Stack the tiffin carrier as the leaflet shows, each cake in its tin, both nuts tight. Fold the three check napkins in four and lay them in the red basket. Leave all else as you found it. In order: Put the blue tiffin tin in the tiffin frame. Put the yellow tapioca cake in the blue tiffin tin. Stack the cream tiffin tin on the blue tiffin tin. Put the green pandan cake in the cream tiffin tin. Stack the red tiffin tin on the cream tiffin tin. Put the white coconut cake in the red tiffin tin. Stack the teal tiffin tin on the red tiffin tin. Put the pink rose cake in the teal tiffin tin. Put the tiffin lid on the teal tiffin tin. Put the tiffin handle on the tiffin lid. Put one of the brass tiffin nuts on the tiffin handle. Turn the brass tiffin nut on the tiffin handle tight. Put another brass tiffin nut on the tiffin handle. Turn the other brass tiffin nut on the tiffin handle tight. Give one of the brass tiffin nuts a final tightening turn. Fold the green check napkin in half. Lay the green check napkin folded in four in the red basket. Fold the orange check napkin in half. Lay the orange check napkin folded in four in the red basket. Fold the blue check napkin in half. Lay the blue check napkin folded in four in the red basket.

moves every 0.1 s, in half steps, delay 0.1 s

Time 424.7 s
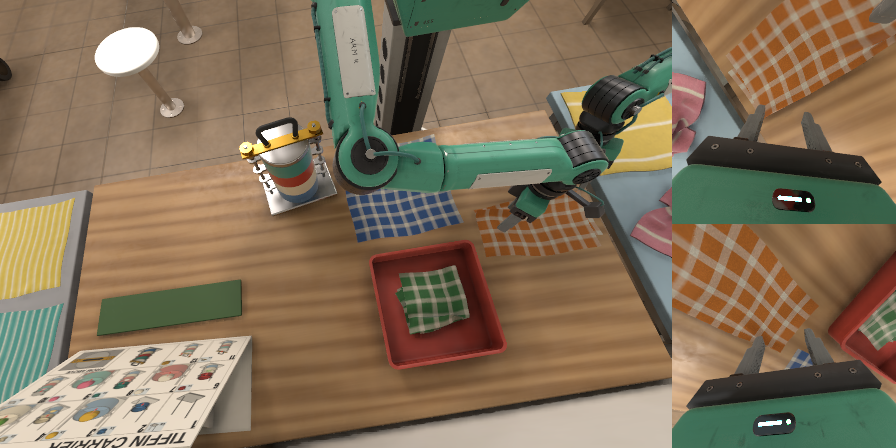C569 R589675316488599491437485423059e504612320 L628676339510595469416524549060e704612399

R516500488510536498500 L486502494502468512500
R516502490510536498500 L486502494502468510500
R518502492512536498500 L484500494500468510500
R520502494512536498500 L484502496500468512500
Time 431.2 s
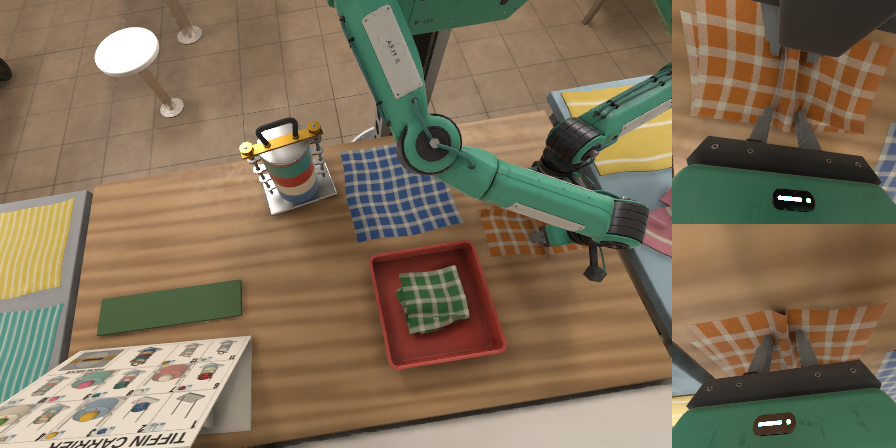C569 R615690309497598522401500484034e532620332 L611690330504597477401500485035e689631391

hold
R496506502500500500495 L500506500500500500494
hold
L500504502
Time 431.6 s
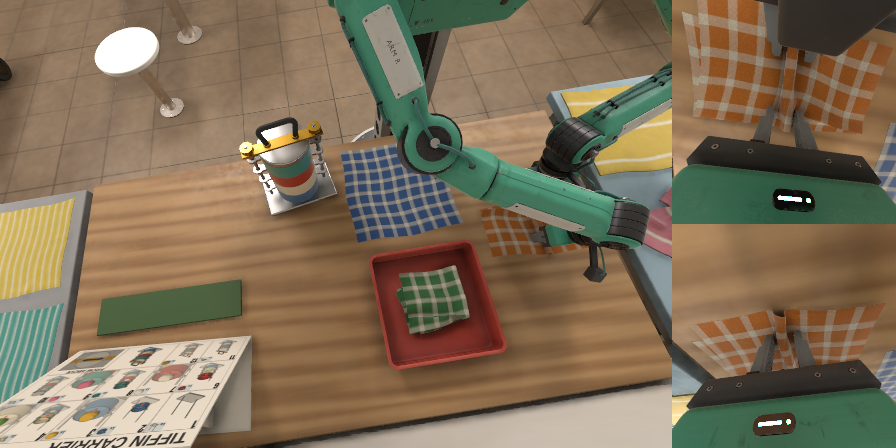C569 R615690309497598522401500484029e532620332 L611690330503597477401500485029e689631391

hold
R498504502500502500495 L500506500500500500496
hold
R496506502
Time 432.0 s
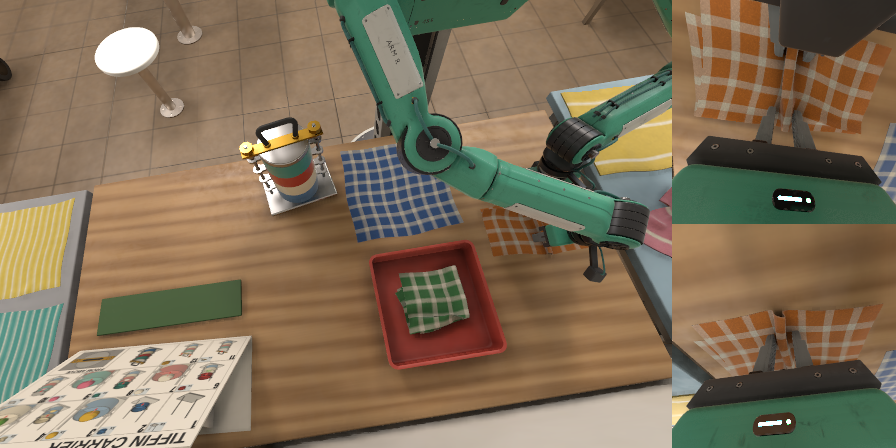C569 R615690309497598522401500485025e532620332 L611690330503597477401500485025e689631391

R496506502 L498504502
R496506502500500500494 L498504502500498500494
hold
L498506502
hold
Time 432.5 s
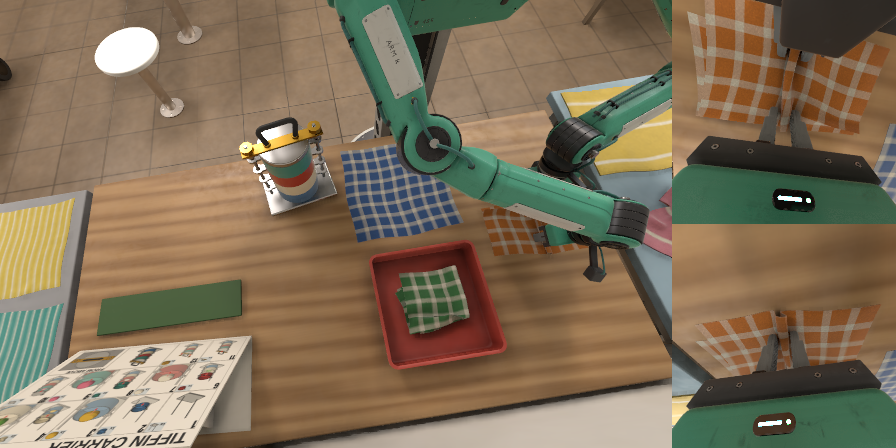C569 R615690309497598521401500485019e532620332 L611690330504597477401500484019e689631391

R496506502502500500495 L498506502500500500495
hold
R496506502500500500500
L500504502
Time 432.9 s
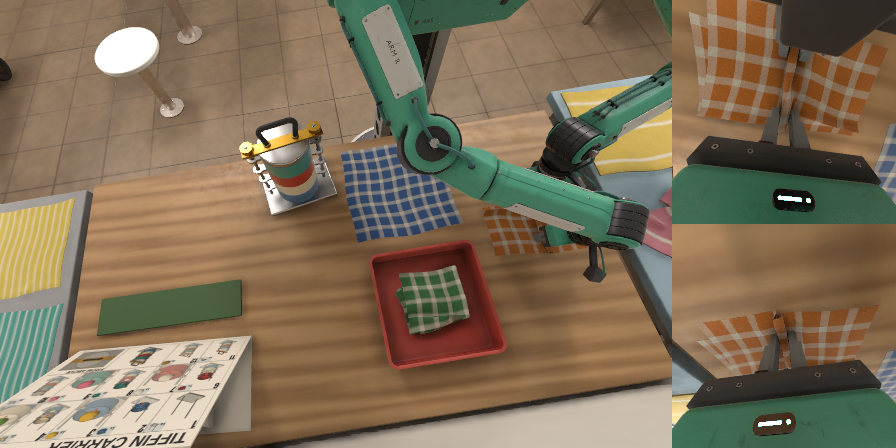C569 R615690310497598522401501485015e532620332 L611690330504597477401500484015e689631391

R496506502500500500495 L500504502502500500495
hold
L498506500
hold
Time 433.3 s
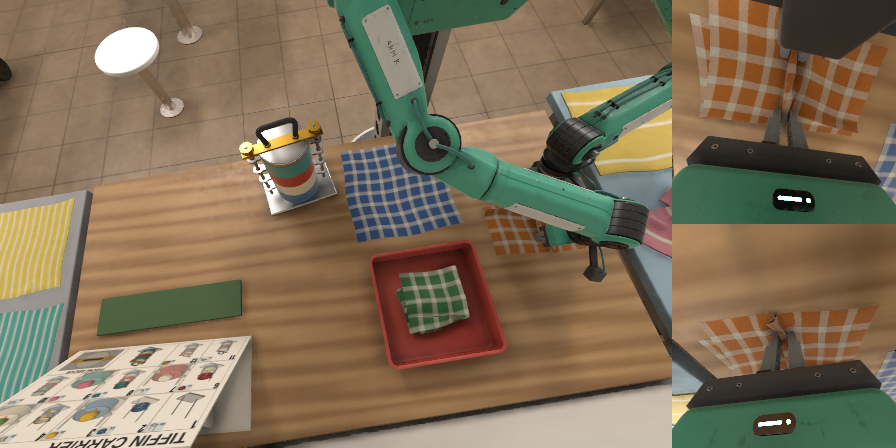C569 R615690310497598522401501485011e532620332 L611690330504597478401500484010e689631391

R496506502500500502496 L498504502500500500496
hold
L500506502500500500503
hold
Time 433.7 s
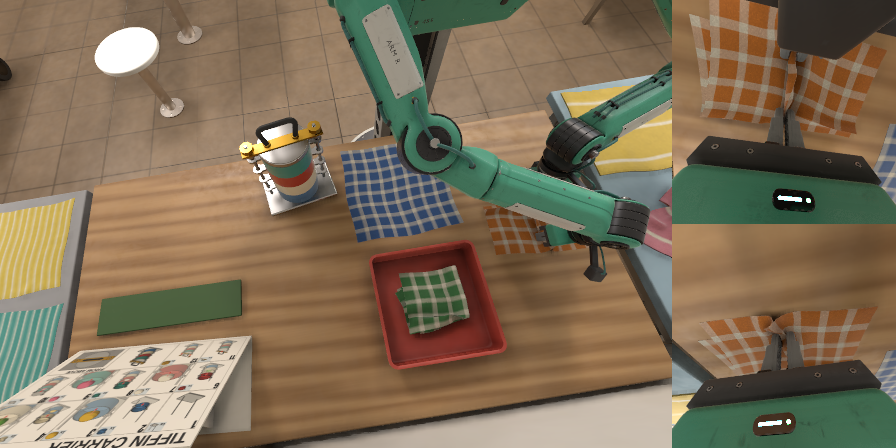C569 R615690310497598522401500484009e532620332 L611690330503597478401500484005e689631391

R494506500500500500495 L498506502500500500495
R494506500500500500495
hold
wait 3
R496498500 L500496502
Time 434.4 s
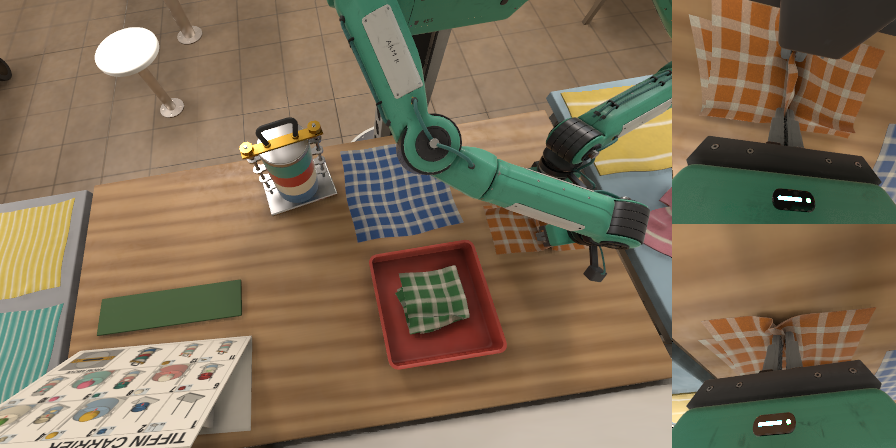C569 R615690310497597522401501484006e532620332 L611690330503597477401500484002e689631391

R496486500 L500484502
R496466500 L498464502
R496446502 L498446502
R498434502 L496436502
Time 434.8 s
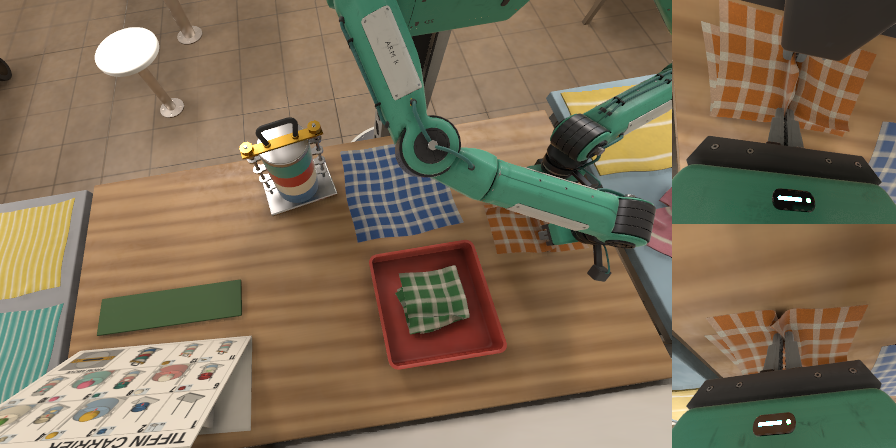C569 R615684310497598522401500485005e530618330 L611684330503597477401500485002e690629390

R498432502 L498434502
R498434500 L498434500
R498434498 L496434500
R494434496 L494434496
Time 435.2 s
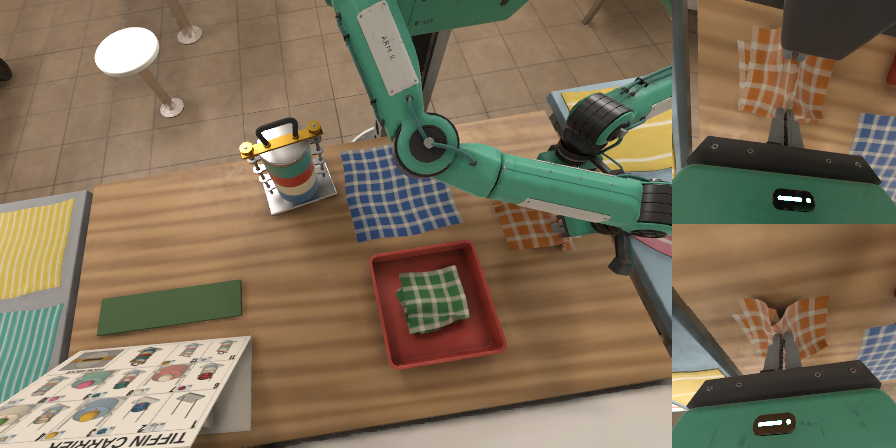C569 R615670309497598522401500484005e528612326 L611671330503597477401500484002e691625387

R492434494 L492434494e498476470
R490434492 L490434490
R488436488 L486436486
R484438482 L482438482
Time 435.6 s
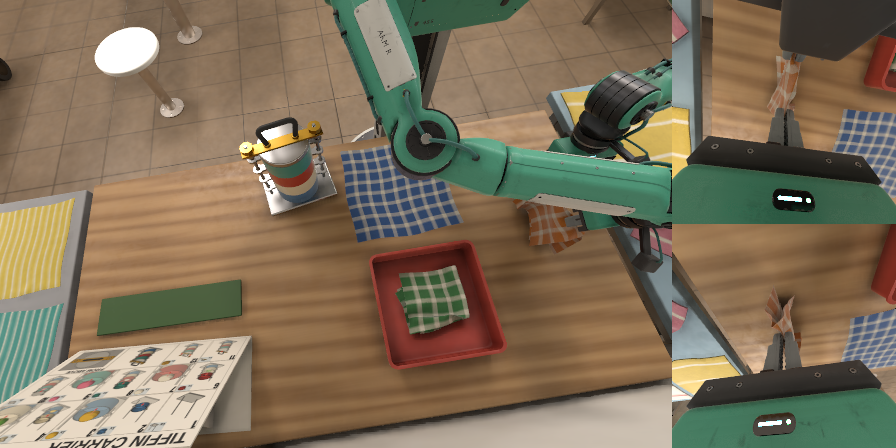C569 R613655307497598522401500484005e526606323 L609656327503597478401500485002e690621381

R480442478 L480442478
R472446472 L472448472
R466454468 L466454468e471470444
R458464465 L458466465e471460440
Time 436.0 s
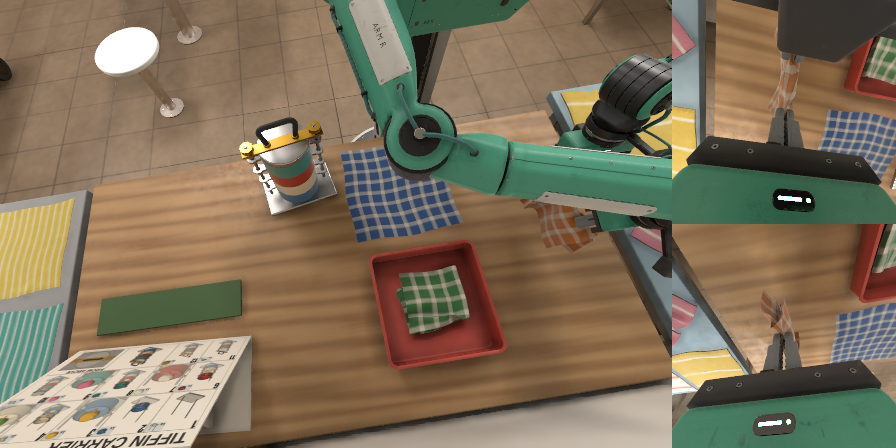C569 R607645301497598522401500484005e522600320 L603645321504597478401500485002e684617371

R454474465 L454474463e465470444
R449482461 L449484461
R449488461 L447488461
R447492461 L449492461e455476453
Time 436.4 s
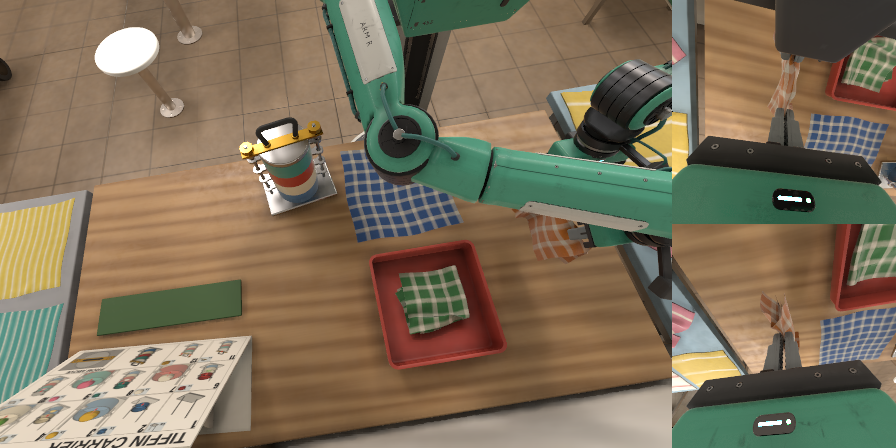C569 R597642292497598522401500484005e515598317 L593642313503598478401500485002e676613360

R447492461 L449492461e459464453
R445492459 L449492459e455474457
R447494461 L447494461
R447494461 L447494461
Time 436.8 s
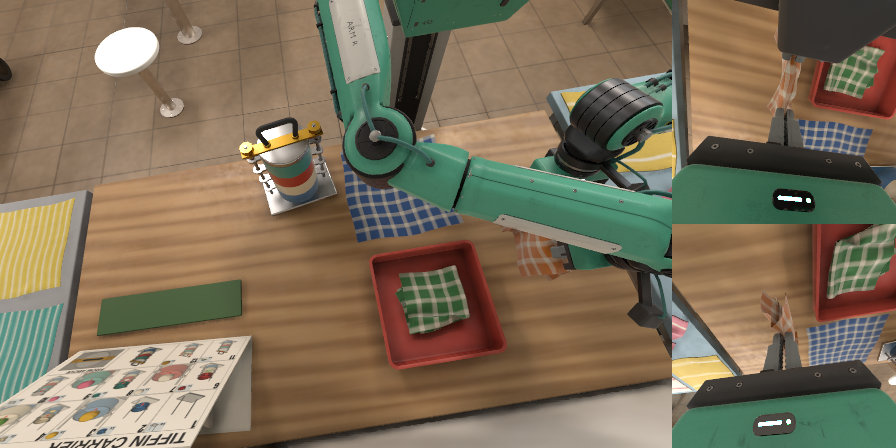C569 R588641285497598522401500484005e507597315 L584642305504598478401500485002e667608351

R450492463 L450492463
R454492465 L454492465
R460492471 L460494471
R472494480 L472496480
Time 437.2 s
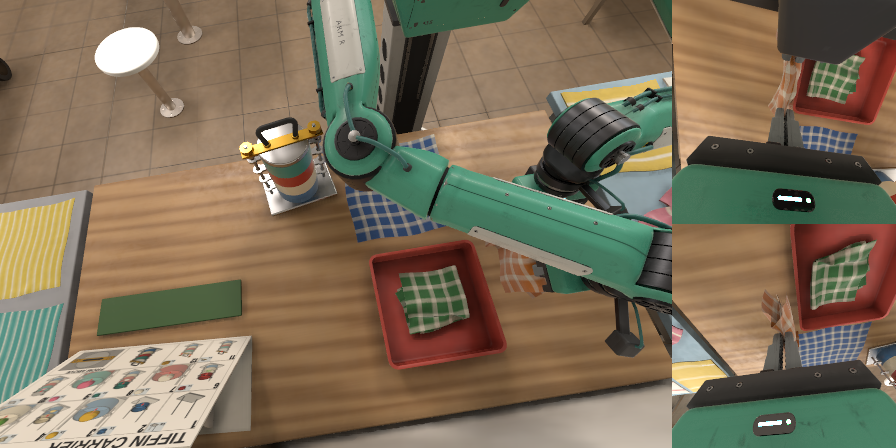C569 R578640277497598522401500484005e502595314 L575640297504598478401500485002e657607345

R482496488 L482496488
R492498496
L498498500
hold
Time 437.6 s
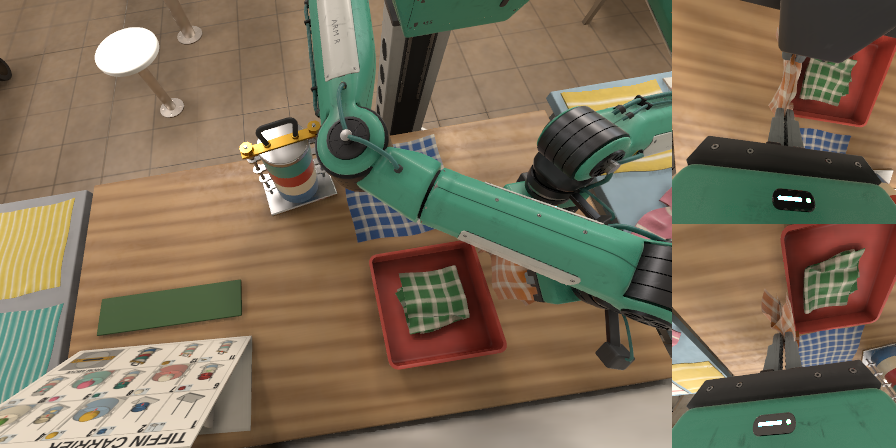C569 R576639275497598522401500484005e500594314 L572640295503597478401500485002e654607344

hold
hold
hold
L500498504
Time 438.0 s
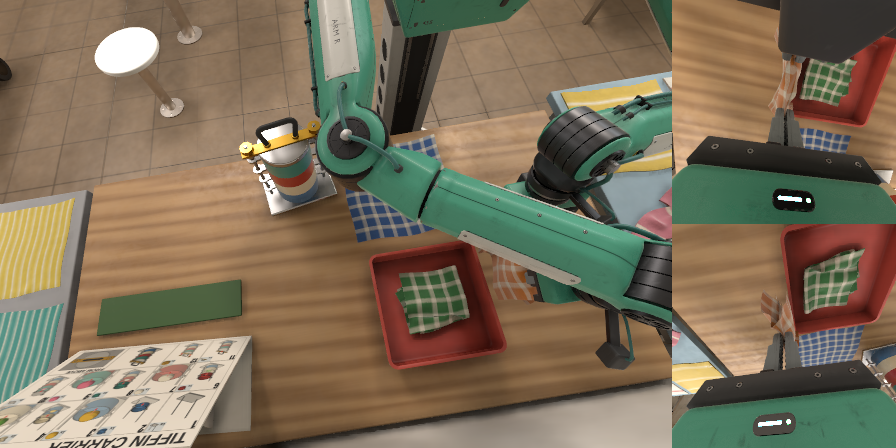C569 R576639275497598522401500484005e500594314 L572640295503597478401500485002e654607344

hold
hold
L500500502
hold
hold
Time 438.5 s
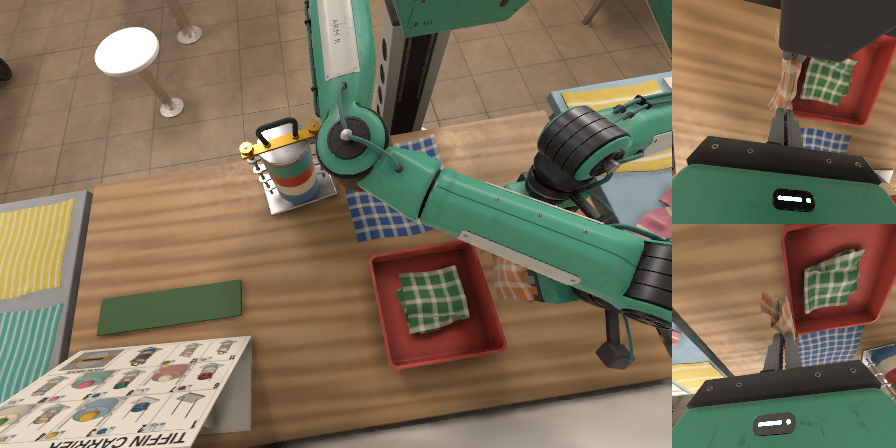C569 R576639275497598522401500484005e500594314 L572640295503597478401500485002e654607344

hold
hold
hold
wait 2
Re504488498
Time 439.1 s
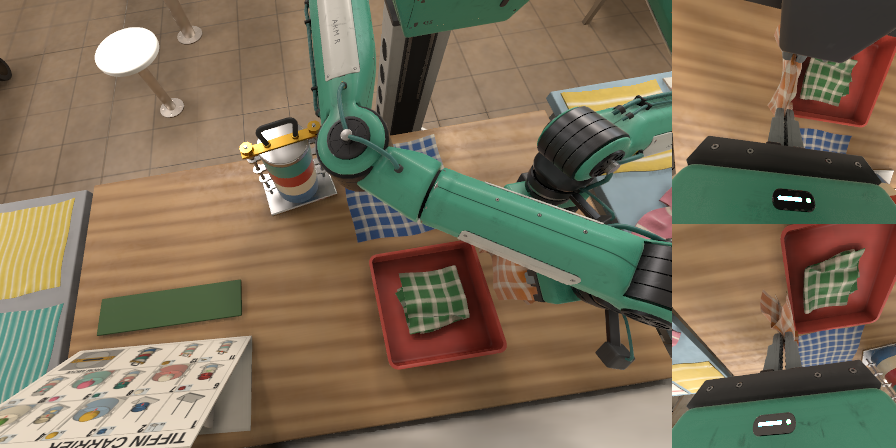C569 R576639275497598522401500484005e500594314 L572641295503597478401500485002e654607344

Re498464494
Re496446492
Re500442492
Re506448494
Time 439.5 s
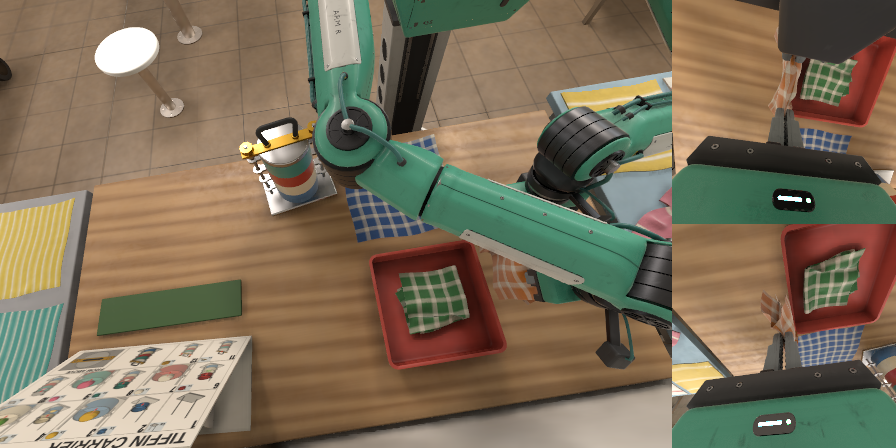C569 R576639275497598522401500484005e499585313 L572640295503597478401500485002e654607344

Re508448496
R498496500e508456498
Re508478500
hold
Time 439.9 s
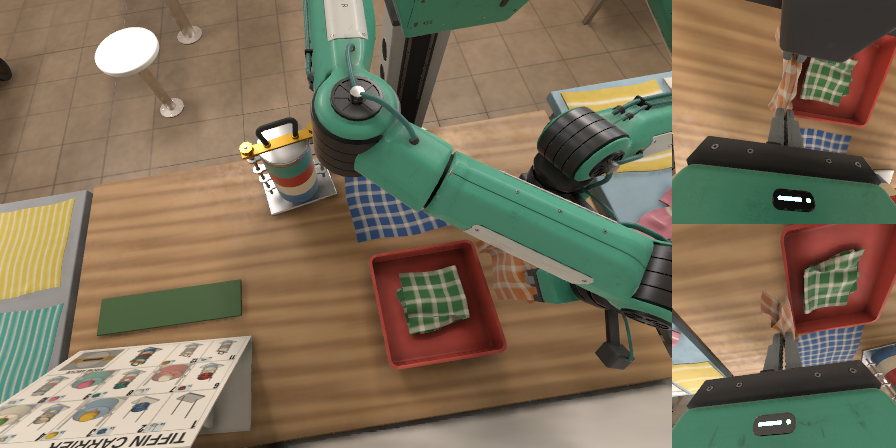C569 R576639275497597522401500484005e499576312 L572641295503597478401500485002e654607344

hold
hold
hold
hold
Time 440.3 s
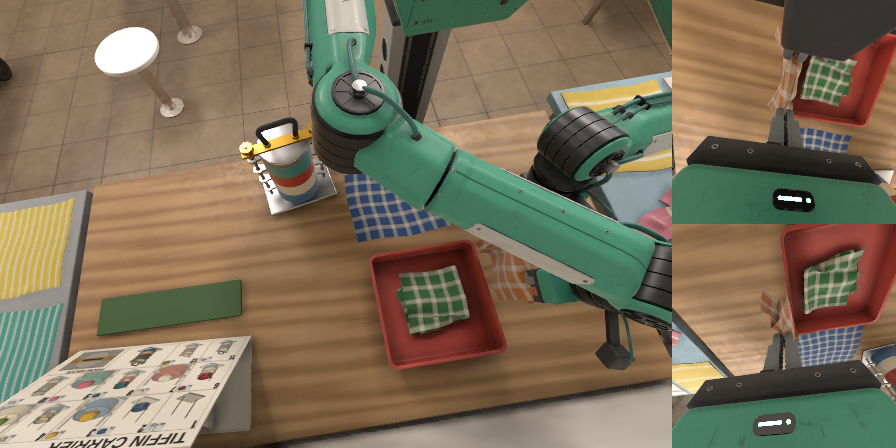C569 R576639275497597522401500484005e499576312 L572641295503597478401500485002e654607344

hold
hold
hold
R496498498500502500500 L496498496
R490498490500504500500 L492498490500502500500
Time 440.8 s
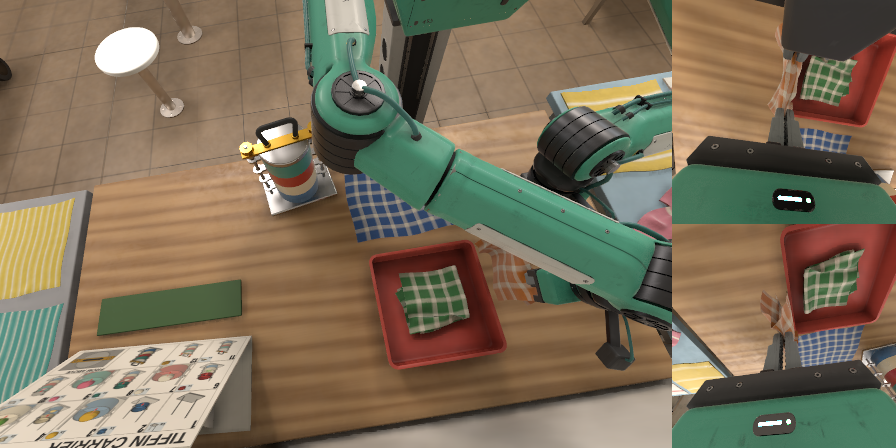C569 R576639275497597522401500485005e499576312 L572641295503597478401500485002e654607344

R478498478500512500500 L486498480500510500500
R468500468498520500500 L482498472500520500500
R462500467498528500500 L486498468500530500500
R462498471500534500500 L490498470498536500500
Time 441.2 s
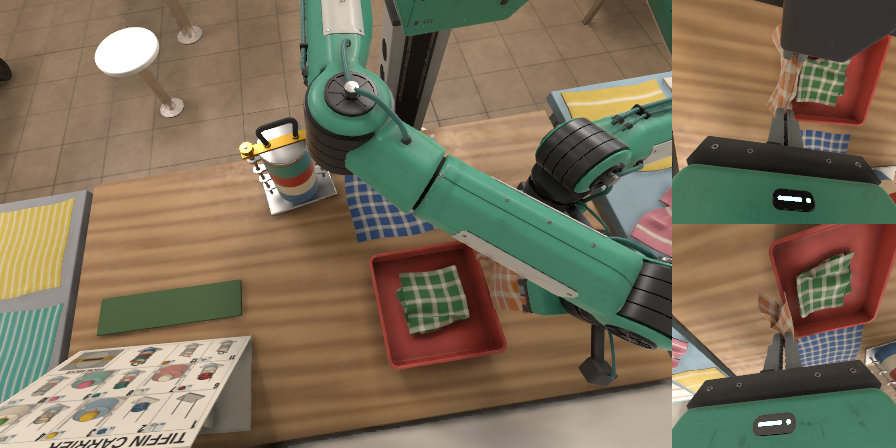C569 R570640269500598522400500498005e496576312 L569641289501598478400500498002e651605343

R466498476500538500500 L494500476498538500500
R470498480500538500500 L496500478500538500500
R470498482498538500500 L498498478500538500500
R470498484498538500500 L496498478498538500500
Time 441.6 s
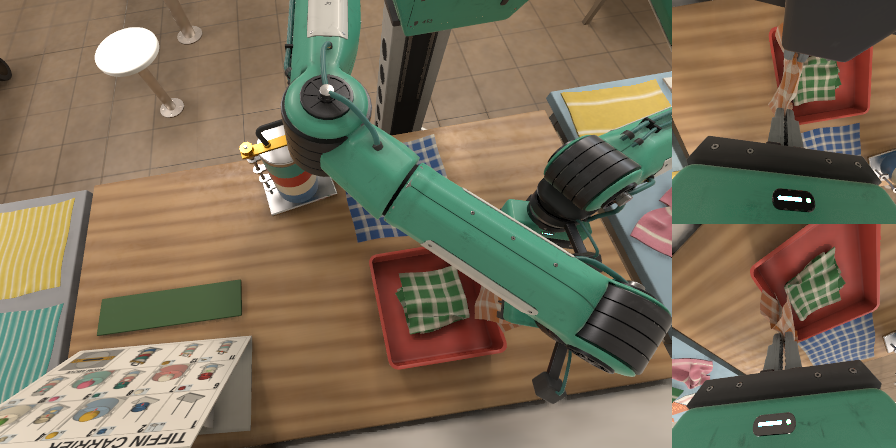C569 R563640264506598521403500525005e489577312 L568641284494598479403500525002e651603342

R470498484498538500500 L498498476498536500500
R470498486498538500500 L498498474498538500500
R472498486496538498500 L496498474496538498500
R472498486496538498500 L496500474494538498500e494488492
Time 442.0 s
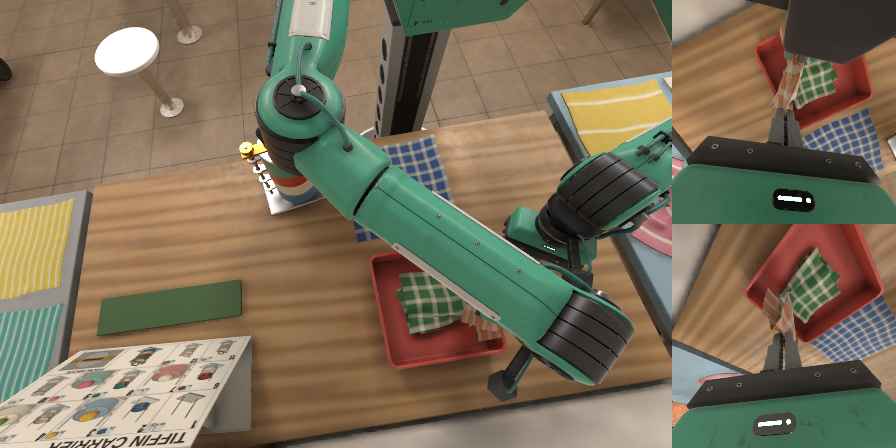C569 R557640260513598516416502554005e481576313 L567641278489597479416502554002e651601341

R472496488494536498500 L496500474494538498500
R472496488494536498500 L498500472492536498500
R474496490492538496500 L496500472492536496500
R474498490492538496500 L494500472492538496500
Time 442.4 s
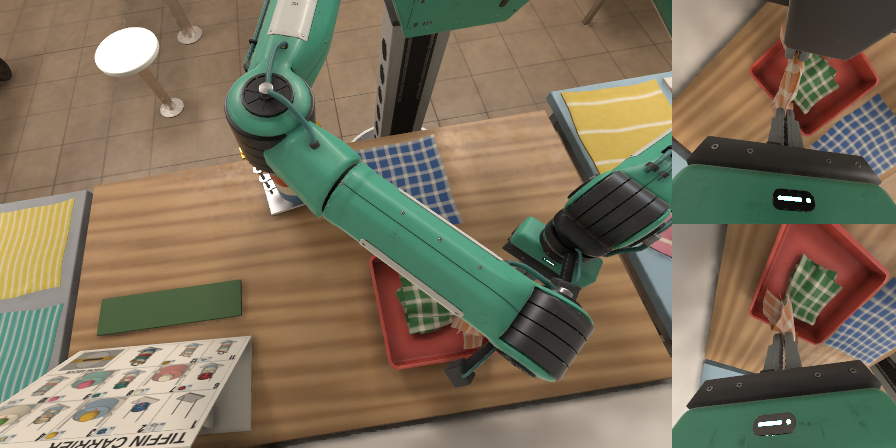C569 R552639258517598509430506572005e473576314 L566641272485596478430505571002e649599340

R474498490492536496500 L494498470492538496500
R476498490492536494500e466490508 L494498470492536496500
R478498492492536494500e466492508 L494498468490536494500
R478496492492536494500 L492498468490536494500
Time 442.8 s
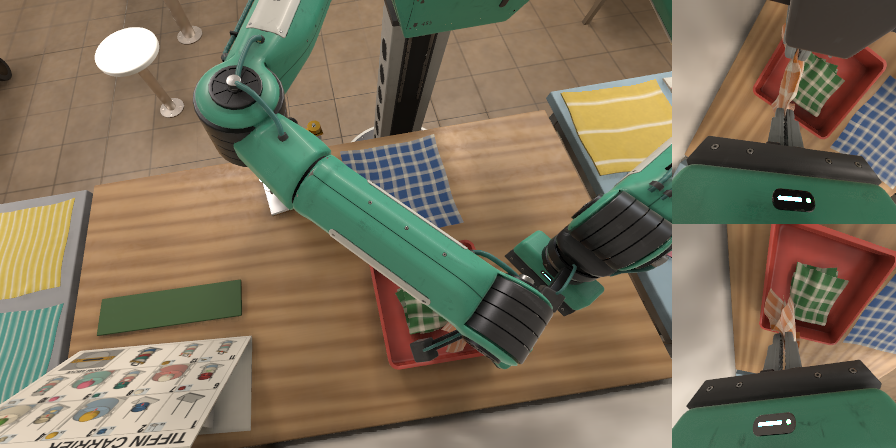C569 R547640255522598498452513587005e464574316 L564642265482596477452512587002e646598338

R478498492492536494500 L490496468492536492500
R476500488490536492500 L488496466492536492500
R474502484488534492500 L483498460488534492500e460482487
R472504480488530492500 L481502458486530492500
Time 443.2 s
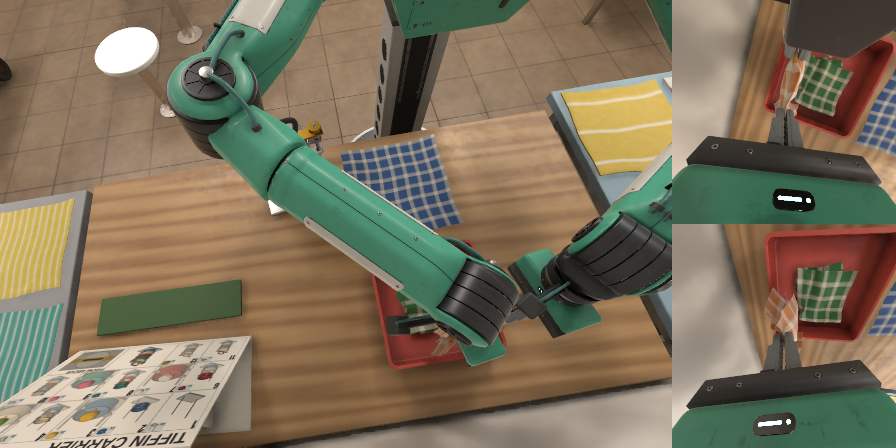C569 R541640252525595484479522595005e456574319 L561642256481595475479521596002e639595336

R476516480486520494500 L482512464484520492500
R480532482484510494500 L484528474484510494500
R488542490486504496500 L490540488484504496500
R496544502488502498500 L498546500488500498500
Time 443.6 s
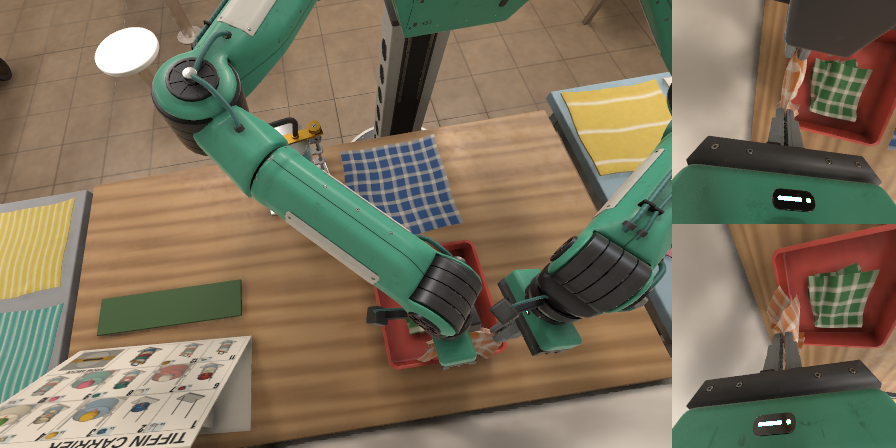C569 R537646248527593474487531594005e452577321 L557647251482593468487530595002e634596335

R500544514492500500500 L502548512492500498500
R498544522494500500500 L502546524494500500500
R496536532 L498536534
R495528540 L495528542
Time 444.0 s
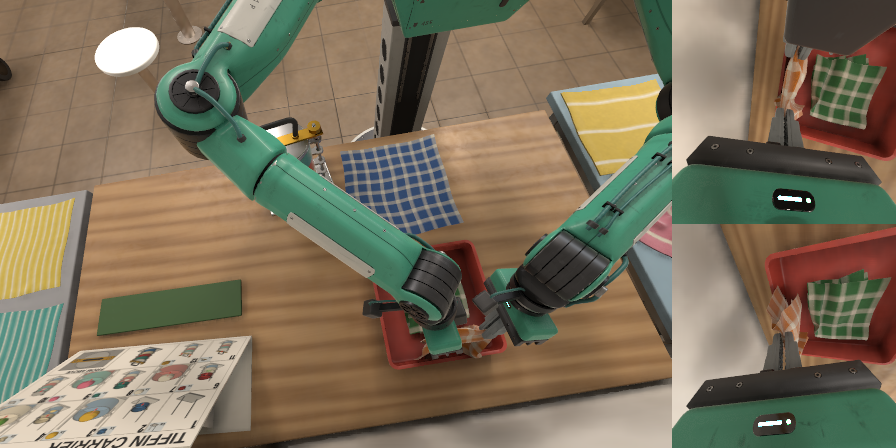C569 R537655252527591469488535593005e449581322 L557656255483592464487534593002e637602337

R495526546 L495526544
R495528546 L497528544
R495530542 L497532542
R495532540 L497532540e508516508
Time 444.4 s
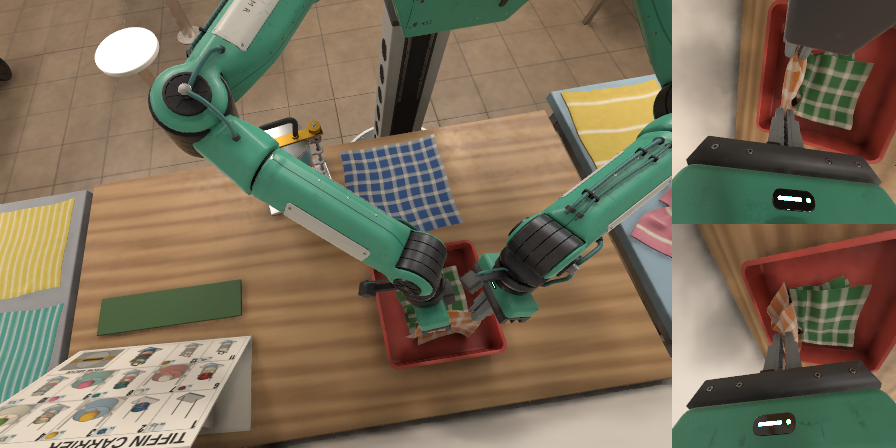C569 R535661260527591469488535593005e445584325 L556662263483591464487535593002e640607339

R495534538 L497534540e506514506
R497534538 L497534538
R497534538 L497534540
R497534538 L497534538
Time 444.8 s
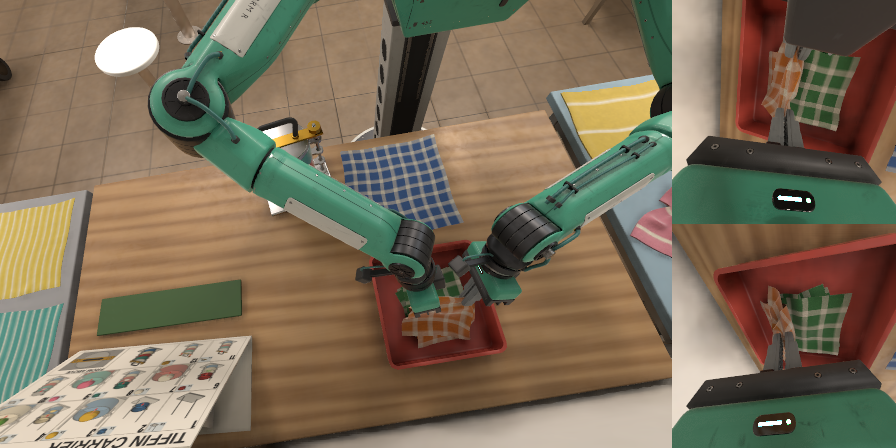C569 R534669268527591469488535593005e443587326 L555670271483591464487535593002e643610341

R495534538e496512504 L497534538
R495534538 L496534536
R496528532 L496532534
R496526530 L496526530
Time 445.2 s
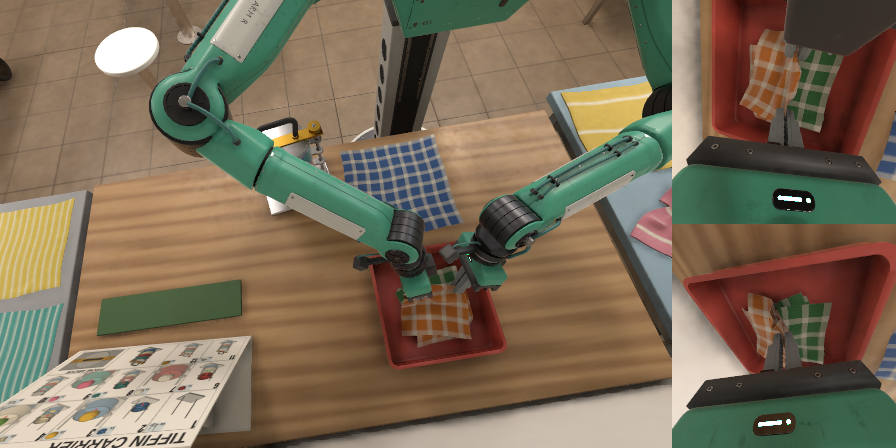C569 R533676275527591469488535593005e441590328 L553677278483592464487535593002e644615344

R498518522 L498518522
R500510514 L500510514
R500504508 L500504508
hold
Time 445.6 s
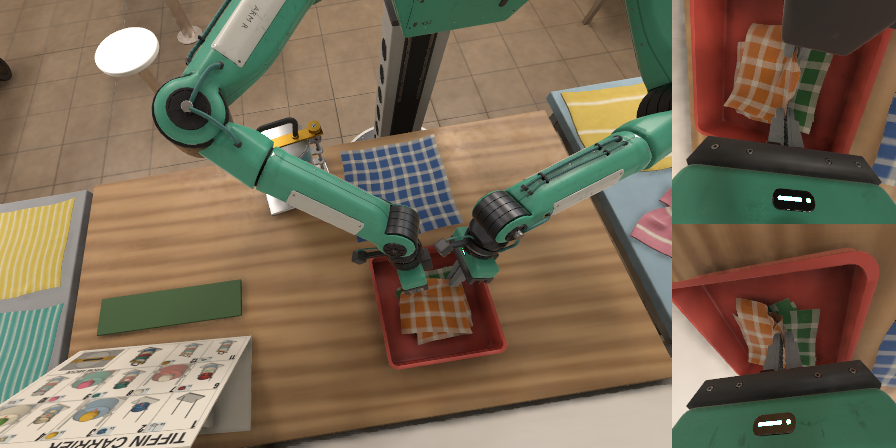C569 R533679278527591469488535593005e440592329 L553680281483592464487535593002e644617345

hold
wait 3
R504498502 L504496502
hold
hold
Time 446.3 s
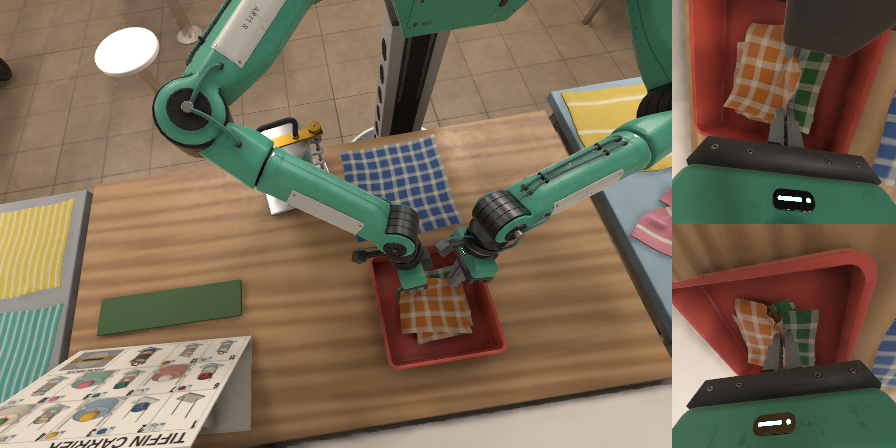C569 R533679278527591469488535593005e440592329 L553680281483592464487534593002e645617345

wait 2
L502498504
R500500506 L502500506
R500504512 L500504512
R500506516500500500517 L500506516500500500520
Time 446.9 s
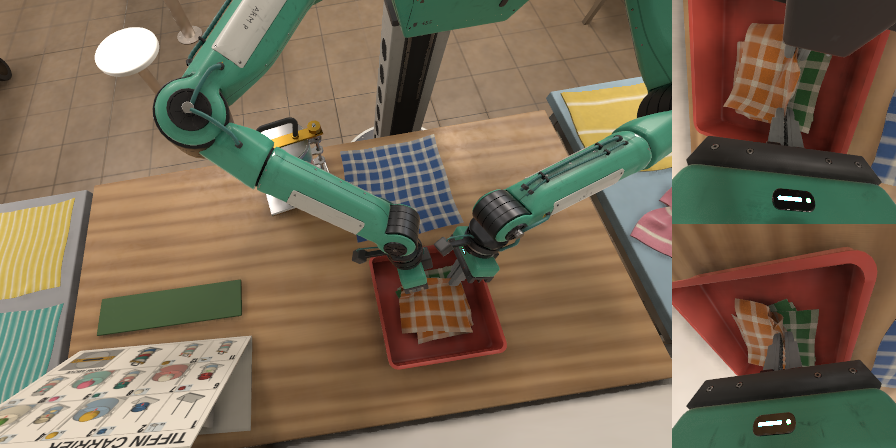C569 R533680279527591469488535593005e440592329 L553681281483592464487534593002e645617345

R498504520 L500506520
R498502522500500500521 L498502522500500500523
R498496522 L498496524
R498488520 L498490522
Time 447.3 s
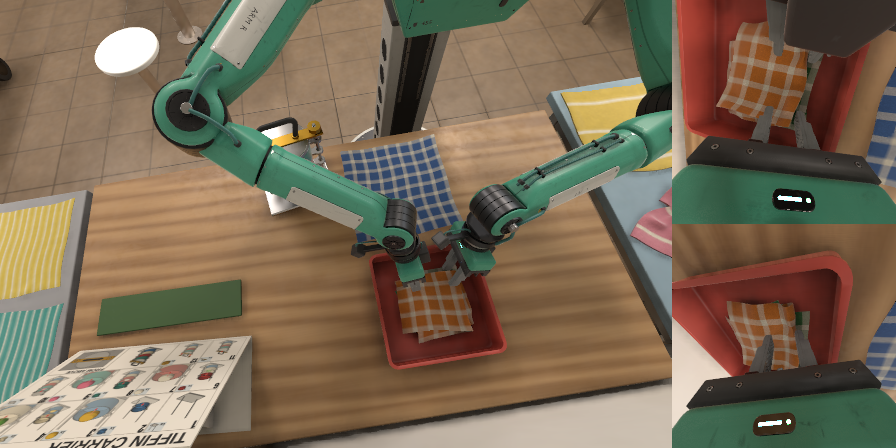C569 R532681283527591470488535593032e438593330 L553681285483592464487534593032e646619346

R498480518e496486500 L500484516
R500476512 L500478512
R502476508 L500474508
R500478508 L500474508
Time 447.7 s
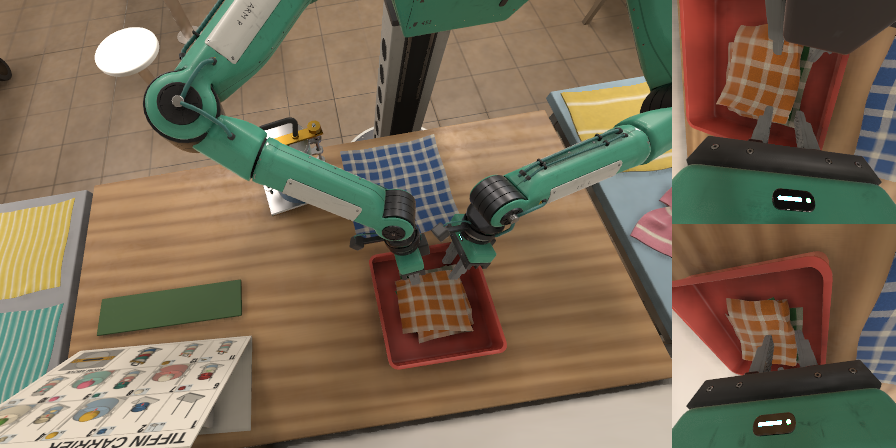C569 R532676285527591470488535593032e437591331 L552677288483592464487534593032e647617346

R500476508 L500474508
R500474508 L500476508
R502474508 L500476508
R502474508 L500476506
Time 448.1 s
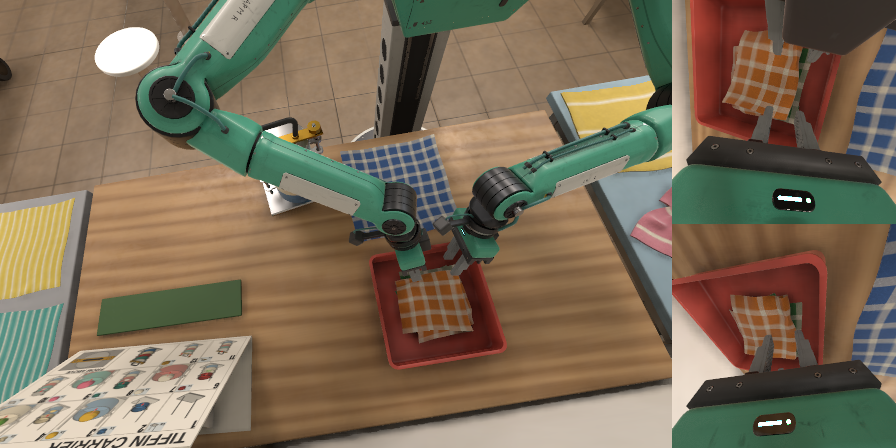C569 R532671286527591469488535593032e435589332 L552672289483592464487534593032e648616345

R500476508 L500474506e500482492
R500476506 L500474508
R500476506 L500476508
R502480506 L500482506
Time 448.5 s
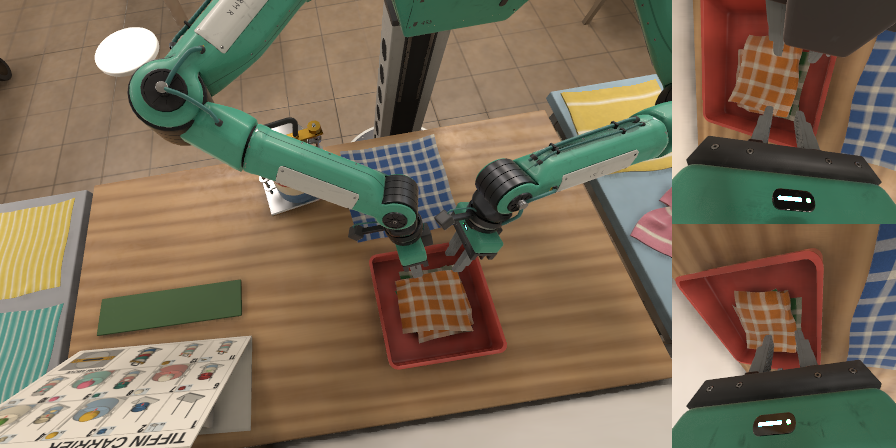C569 R531667287527591469488535593032e434587332 L552668290483592464487534593032e649613344

R500486506 L502486504
R500490504 L502490504
hold
hold
